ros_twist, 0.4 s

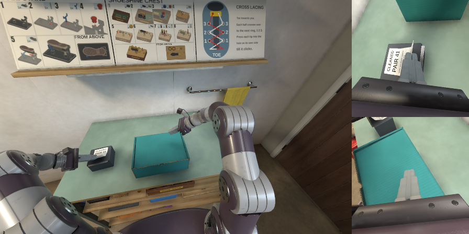R 513 -75 182, 23 73 -64, 95 -30 1, 0. L 459 362 121, 39 -67 -63, -90 -11 -43, 0. Base. Camera 27 -14 703, 76 -14 -64, -18 -98 0

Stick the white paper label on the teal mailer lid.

right_twist: {linear: {x: -0.001, y: 0.000, z: 0.001}, angular: {x: 0.00, y: 0.00, z: 0.00}}
right_gripper: {position: 0.000}
left_twist: {linear: {x: 0.033, y: 0.001, z: 0.102}, angular: {x: 0.00, y: 0.00, z: 0.00}}
left_gripper: {position: 0.001}
cmd_vel: {linear: {x: 0.000, y: 0.000}, angular: {z: 0.000}}
